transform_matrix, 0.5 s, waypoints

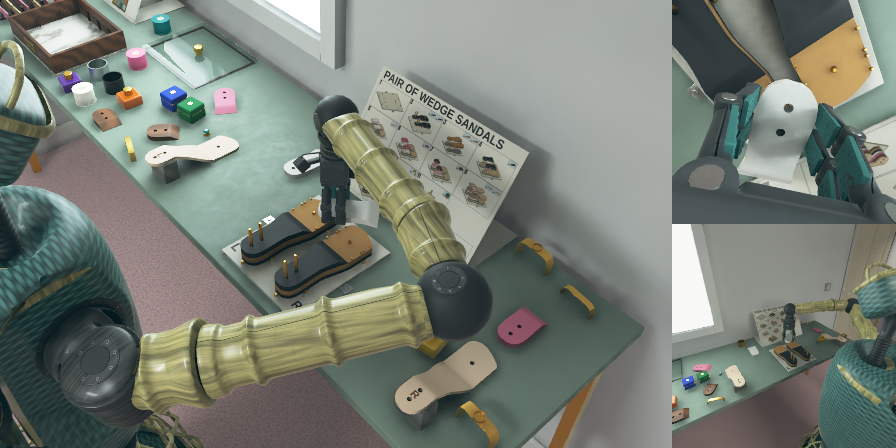R 661 -102 109, -1 0 -100, 79 61 -1, 57. Base. Camera -116 -883 1138, 50 51 -70, 71 -70 0
matrix: -0.611 0.792 -0.006 0.661 0.792 0.611 -0.003 -0.102 0.002 -0.007 -1.000 0.109; gripper: 0.057
base: 0.000 0.000 0.000

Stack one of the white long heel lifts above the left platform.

matrix: -0.657 0.754 -0.005 0.643 0.754 0.657 -0.001 -0.092 0.002 -0.005 -1.000 0.131; gripper: 0.046
